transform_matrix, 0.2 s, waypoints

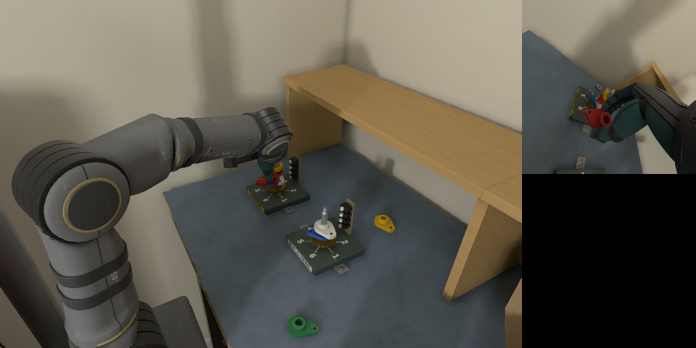R 414 247 147, 13 8 -99, 41 90 13, 34, tips 13 10 105, 20 55 105, 6 57 105. Base. Camera 125 -338 584, 35 76 -55, 89 -44 -4
matrix: -0.903 0.411 0.127 0.414 0.422 0.903 0.082 0.247 -0.081 0.128 -0.988 0.147; gripper: 0.034; thumb: 0.013 0.010 0.105; index: 0.020 0.055 0.105; middle: 0.006 0.057 0.105
base: 0.000 0.000 0.000

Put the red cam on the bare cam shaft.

matrix: -0.990 0.102 0.102 0.447 0.108 0.992 0.058 0.186 -0.095 0.068 -0.993 0.152; gripper: 0.019; thumb: 0.014 0.024 0.103; index: 0.019 0.051 0.104; middle: 0.005 0.052 0.103
